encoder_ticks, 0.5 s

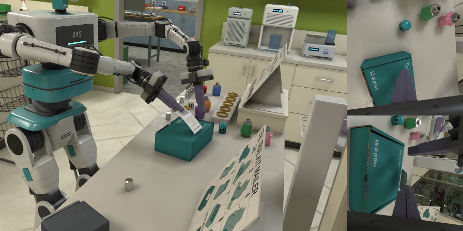R joints 86 -7 -106 87 -155 87 17, 573 106 958, 88 0 -47, 47 0 88, 0. L joints 97 40 -103 81 89 -63 -49, 626 213 938, 34 -13 -93, 94 0 34, 0. Torso joints 366. Base. Camera 1066 -954 1415, -41 83 -38, 88 47 8
3027,1963,836,3040,286,3042,2241,0,3149,2500,881,2970,3061,1334,1495,0,366,0,0,2048

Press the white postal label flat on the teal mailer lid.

3040,1928,740,3042,279,3040,2344,0,3145,2385,854,2921,3014,1318,1586,0,367,0,0,2048
